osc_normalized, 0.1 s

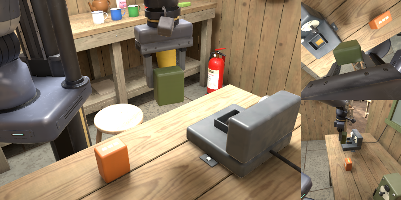R 133 488 165, 0 0 -100, 47 -88 0, 60. Camera 634 562 405, -85 -19 -50, -18 98 -6

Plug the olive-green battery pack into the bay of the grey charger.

[-0.034, 0.132, 0.001, -0.006, 0.000, 0.115, 0.09]
